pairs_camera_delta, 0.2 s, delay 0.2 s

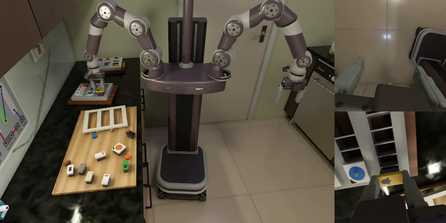R -420 -138 1316, 3 80 61, 100 -1 -3, 44. L 624 -62 1103, 2 79 61, -100 -3 6, 94. Base. Camera 770, -2 -79 -61

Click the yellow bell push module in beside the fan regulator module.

R: position x=+0 y=+8 z=+7 rotation rx=+0.0 ry=+0.0 rz=+0.1 grip=-10 | L: position x=+0 y=+0 z=+0 | base forward=+0 left=+0 turn_left=+0.0
